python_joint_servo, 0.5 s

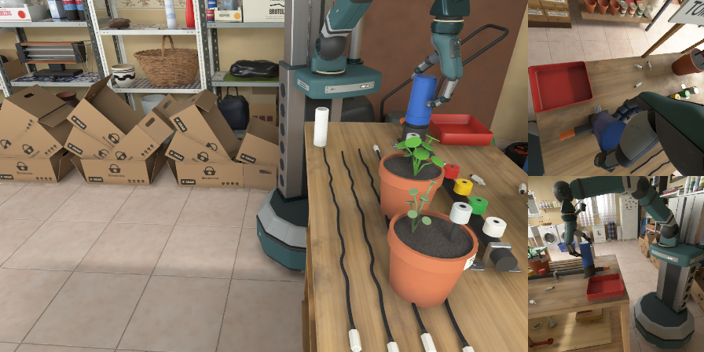R joints 4 40 58 81 -15, 631 -30 995, -58 -12 -81, 79 16 -59, 64, tips 15 5 124, 21 84 125, 4 85 125. Torso joints 526. Base. Camera 1338 -658 1249, -83 25 -50, 30 96 -1
arm.servo_j([0.064, 0.701, 1.015, 1.409, -0.263])
arm.gripper.move(0.064)
arm.move_thumb(0.015, 0.005, 0.124)
arm.move_index(0.021, 0.084, 0.125)
arm.move_middle(0.004, 0.085, 0.125)
torso.move(0.526)
base.move(0.000, 0.000, 0.000)

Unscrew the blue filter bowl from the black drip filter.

arm.servo_j([0.000, 0.644, 1.114, 1.383, -1.336])
arm.gripper.move(0.050)
arm.move_thumb(0.014, 0.023, 0.123)
arm.move_index(0.021, 0.073, 0.124)
arm.move_middle(0.004, 0.077, 0.124)
